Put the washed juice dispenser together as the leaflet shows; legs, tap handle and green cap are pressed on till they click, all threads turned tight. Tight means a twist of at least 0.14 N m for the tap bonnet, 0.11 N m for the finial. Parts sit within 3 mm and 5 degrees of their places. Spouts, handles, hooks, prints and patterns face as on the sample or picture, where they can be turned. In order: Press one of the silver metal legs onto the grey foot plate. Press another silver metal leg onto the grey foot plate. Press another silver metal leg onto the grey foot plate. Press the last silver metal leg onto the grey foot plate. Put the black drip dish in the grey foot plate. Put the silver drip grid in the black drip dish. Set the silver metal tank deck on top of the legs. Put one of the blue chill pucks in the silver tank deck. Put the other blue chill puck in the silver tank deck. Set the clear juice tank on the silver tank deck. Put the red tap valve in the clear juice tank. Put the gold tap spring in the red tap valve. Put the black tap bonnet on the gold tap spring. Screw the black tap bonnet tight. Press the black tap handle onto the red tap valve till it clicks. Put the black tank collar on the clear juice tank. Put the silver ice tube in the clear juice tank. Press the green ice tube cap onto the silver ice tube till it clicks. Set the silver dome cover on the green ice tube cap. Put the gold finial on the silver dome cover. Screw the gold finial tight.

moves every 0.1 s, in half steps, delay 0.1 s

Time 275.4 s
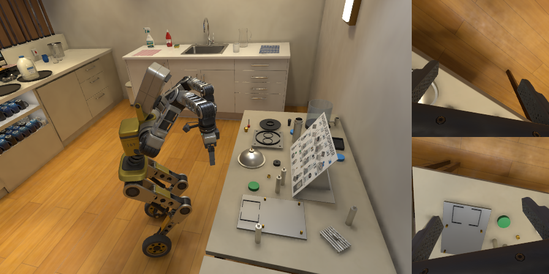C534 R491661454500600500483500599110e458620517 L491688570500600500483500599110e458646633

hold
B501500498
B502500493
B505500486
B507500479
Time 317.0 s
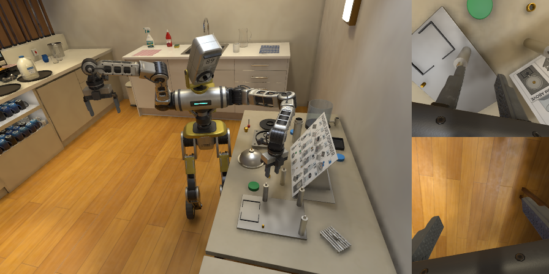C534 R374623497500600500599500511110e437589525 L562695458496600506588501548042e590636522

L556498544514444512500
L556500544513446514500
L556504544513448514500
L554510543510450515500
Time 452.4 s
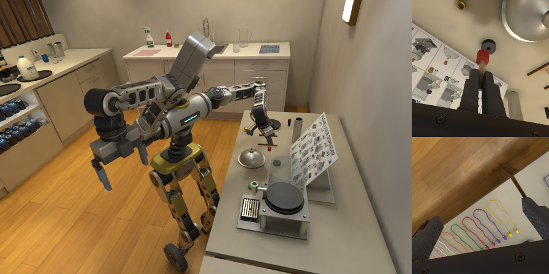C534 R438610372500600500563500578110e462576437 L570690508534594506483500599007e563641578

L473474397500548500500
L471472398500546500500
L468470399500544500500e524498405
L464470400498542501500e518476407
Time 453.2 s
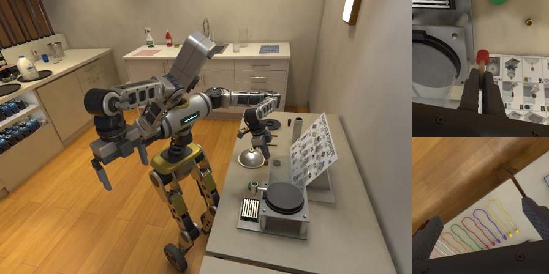C534 R438610372500600500563500578110e462575437 L555677464530594484548499588007e574641537

L450472409498528501500
L449474415498524501500
L452476425498520501500
L457484440500516500500
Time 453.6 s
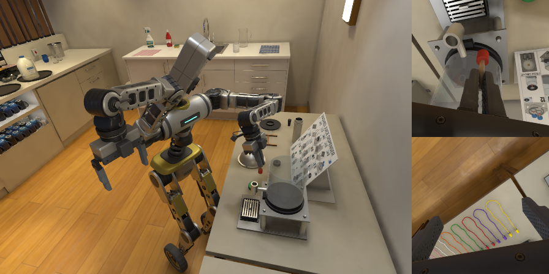C534 R438610372500600500563500578110e462576437 L544671445526594478564500577007e570635517

L463494455500512500500
L477502471
L489506484498502501500
L494506495498502501500
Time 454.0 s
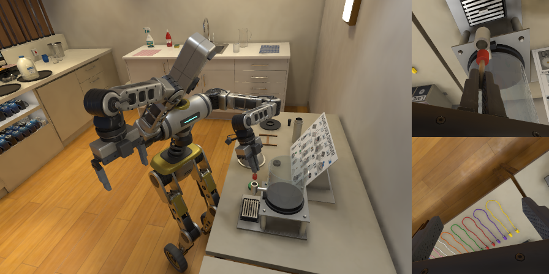C534 R437610372500600500563500578110e462576437 L537670436524594477569500572007e566633506

hold
hold
hold
L502510499
L502520499
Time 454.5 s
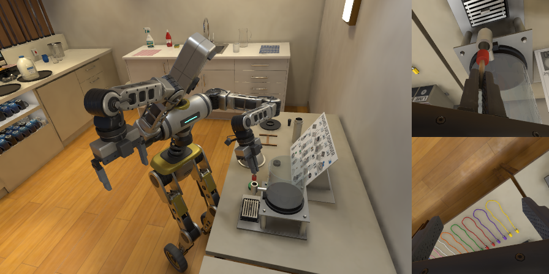C534 R438610372500600500563500578110e462576437 L537671436524594476570501571007e566634506

L502524499
L500524500
L500520500
L500516500
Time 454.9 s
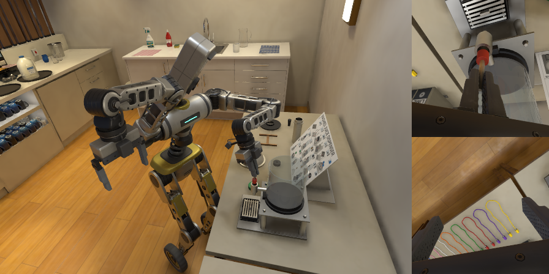C534 R438610372500600500563500578110e462576437 L537676435524594476570501571007e566636506

L500510500
hold
hold
hold
L500506500
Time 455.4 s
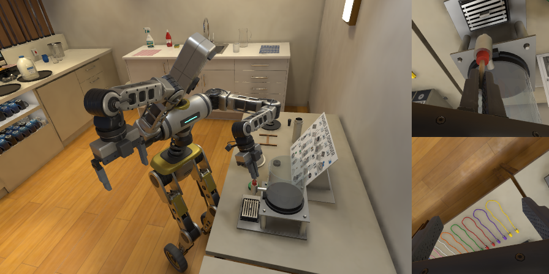C534 R438610372500600500563500578110e462576437 L537678435524594476570501571007e566638507

L500512500
L500522500
L500526500
L500524500
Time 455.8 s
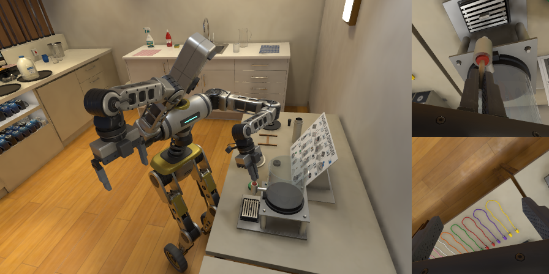C534 R438610372500600500563500578110e462576437 L537681435524594476570501571007e566639507

L500518500
L500514500
L500510500
hold
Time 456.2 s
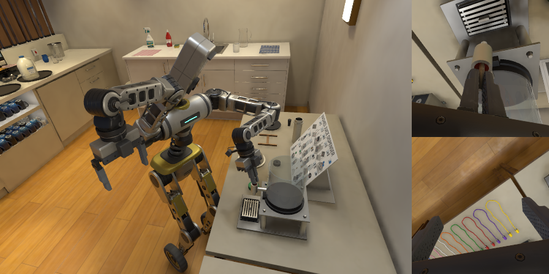C534 R438610372500600500563500578110e462576437 L537685435524594476570501571007e566641507

L500502500
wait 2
L500502500500500500519
hold
L500500500
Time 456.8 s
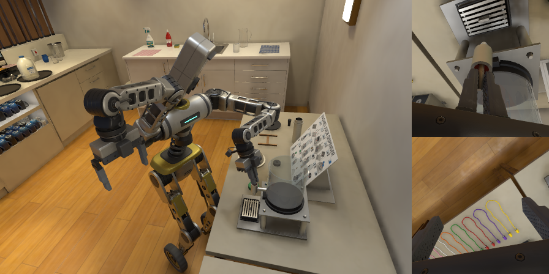C534 R438610372500600500563500578110e462576437 L537686436524594476570501571024e566641507

hold
L498494501
L497486503
L492470507
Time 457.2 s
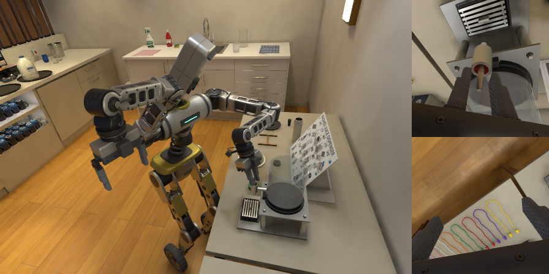C534 R438610372500600500563500578110e462576437 L537685436524594476570501571026e566641507

L489452512
L485458527502498499500
L485484548502496501500
L491514567504492505500
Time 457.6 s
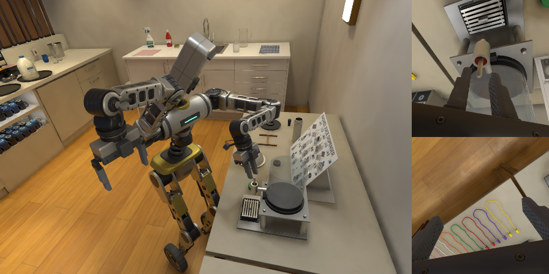C534 R437610372500600500563500578110e462576437 L535677439524594476570500572026e566637507

L502542583506486507500
L512558588509482508514
L520562588510480512500
L527562584510478512500
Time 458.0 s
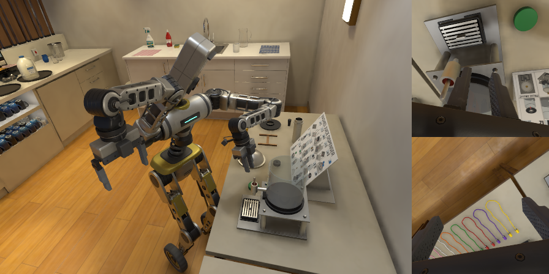C534 R438610372500600500563500578110e462576437 L535685456522596482562500578034e571642519

L535562581510478512500
L543562579508476514500
L548560575508476514500
L555556571507478515500
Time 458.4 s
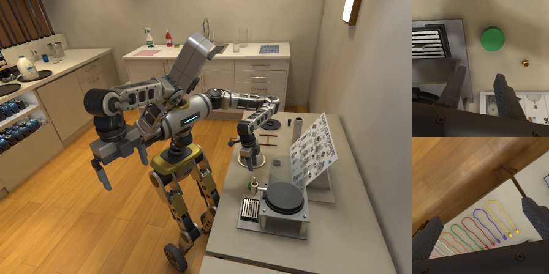C534 R438610372500600500563500578110e462576437 L542698474515599492548500588040e573648540

L562554567507478515500
L566550560506480513500
L567546549505482509500
L562542538502486508500
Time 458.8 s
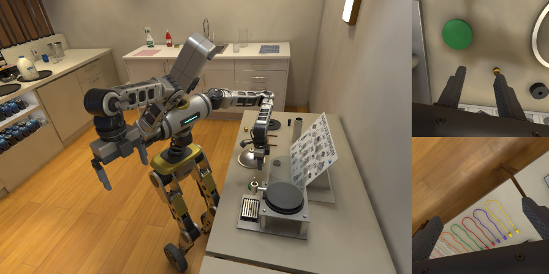C534 R438610372500600500563500578110e462576437 L555710489505600498533500594040e570648559

L547538525502492506500
L531530514501494504500
L516522506
L507514502
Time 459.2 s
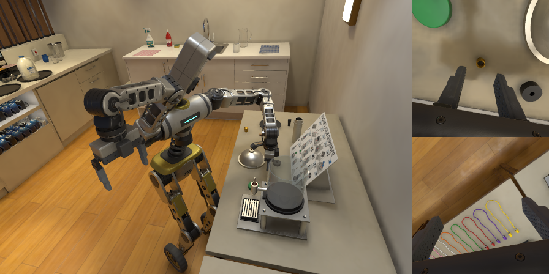C534 R438610372500600500563500578110e462576437 L566719495500600500525500597040e568648565

L502506499
hold
hold
L499508498
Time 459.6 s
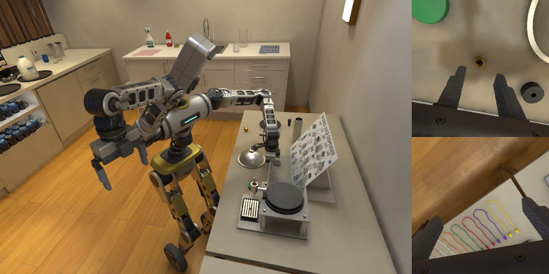C534 R438610372500600500563500578110e462576437 L567721495500600500525500597040e568649565

L499518498
L500532500
L500542500
L500546500
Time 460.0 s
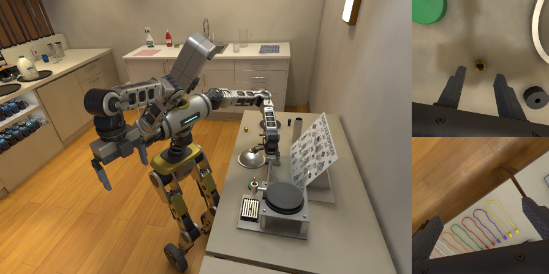C534 R438610372500600500563500578110e462576437 L567726495500600500525500597040e568650565

L500542500
L500530500
L499518498
L500508500
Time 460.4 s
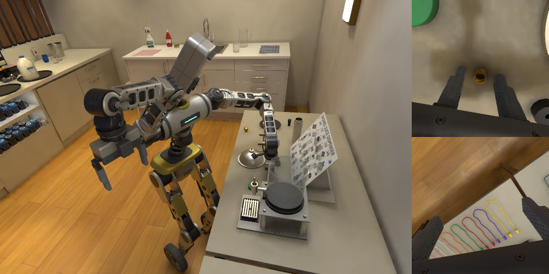C534 R438610372500600500563500578110e462576437 L567734495500600500525500597040e568654563

hold
hold
L500500500500500500460
hold
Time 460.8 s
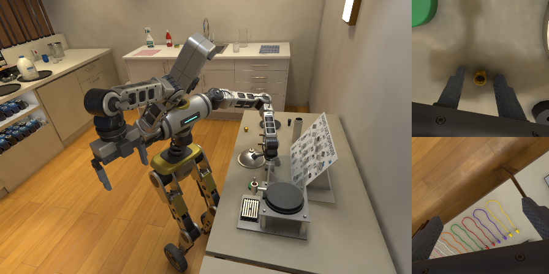C534 R438610372500600500563500578110e462576437 L567734495500600500525500597039e568654563

hold
hold
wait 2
L500490500
L500476500
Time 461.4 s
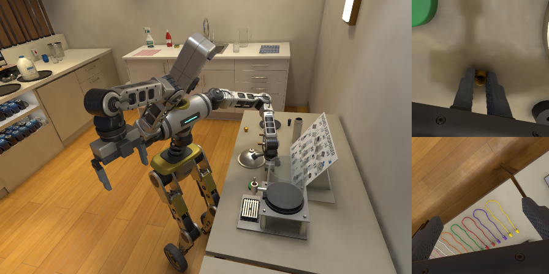C534 R438610372500600500563500578110e462576437 L567734495500600500525500597017e568654563

L499456496
L495440491
L487424477
L476416461
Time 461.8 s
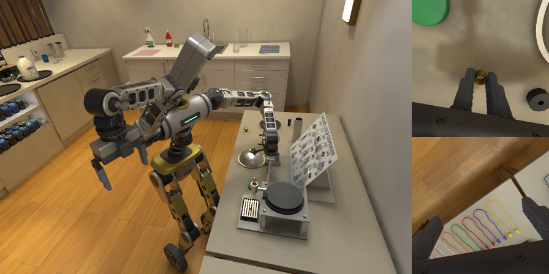C534 R438610372500600500563500578110e462576437 L566723493500600500525500597017e568651564

L468414449
L464416444e518480440
L463418440
L463420438
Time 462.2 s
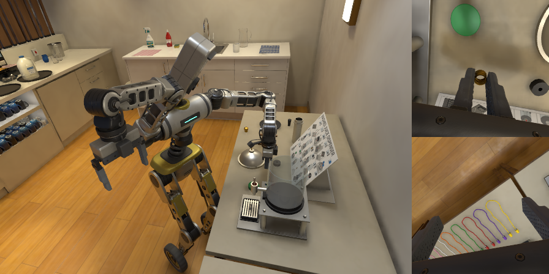C534 R438610372500600500563500578110e462576437 L559704482500600500525500597017e571648555

L463422440
L463422438
L462422436
L463424438
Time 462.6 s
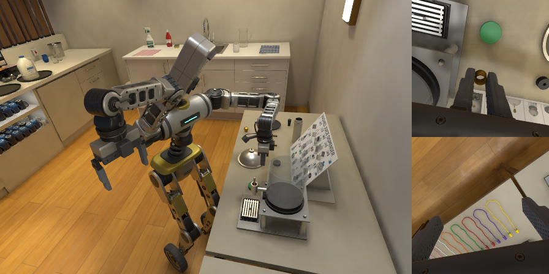C534 R438610372500600500563500578110e462576437 L551687468500600500525500597017e573643538

L463430440e493448427
Re500500500 L464436444e489432436
L469448451e487442450
L475462459e485460458
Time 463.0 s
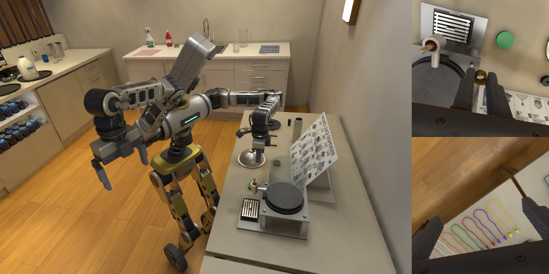C534 R437610372500600500563500578110e462576437 L543672456500600500525500597017e572632522

L483480472
L490490482
L496496493
hold
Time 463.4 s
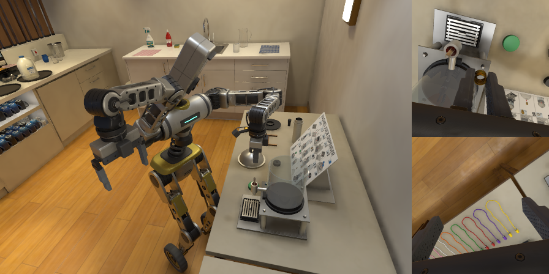C534 R438610372500600500563500578110e462576437 L539667450500600500525500597017e569627515

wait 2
L500500500
B499500500
B490500500
B476500500
